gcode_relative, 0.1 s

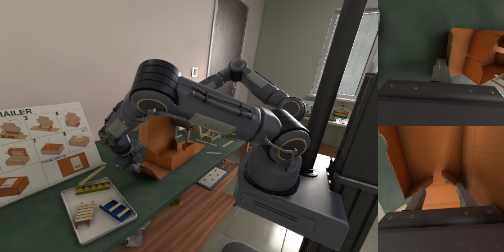R 545 -80 80, 2 -1 -100, 100 1 2, 65. L 535 245 42, 1 -51 -86, 2 -86 51, 0. Base. Camera 31 728 461, 48 -82 -30, -85 -53 9

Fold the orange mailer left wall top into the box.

T1 G91 G1 X0.0 Y0.0 Z0.0 A0.0 B0.0 C0.0 S65.1
T2 G91 G1 X0.2 Y4.7 Z7.8 A-1.6 B-0.2 C0.0 S0.1
